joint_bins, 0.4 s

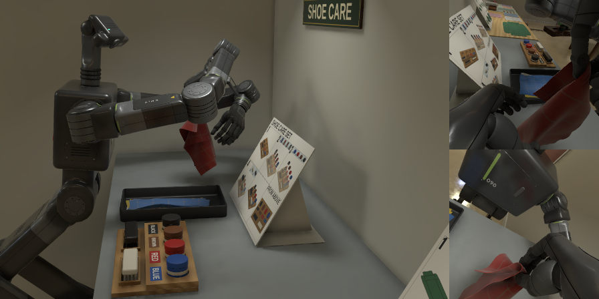R joints 105 6 -68 75 133 -102 -82, 371 65 283, 2 17 -99, -96 29 3, 0, tips 15 39 124, 21 54 126, 4 55 126, -12 49 122, -28 50 109. L joints 82 27 -60 69 124 -101 -15, 445 84 179, -70 -4 -71, -12 99 6, 60, tips 15 -10 124, 21 -85 125, 4 -86 125, -13 -86 121, -27 -88 109. Torso joints 235. Base. Camera 244 -1722 602, 12 96 -25, 99 -13 0

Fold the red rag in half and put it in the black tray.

128 128 128 128 128 128 128 0 128 128 128 128 128 128 128 128 128 128 128 128 128 128 128 119 138 130 153 129 138 137 165 128 128 128 128 128 128 128 128 128 128 128 128 128 128 128 128 128 128 128
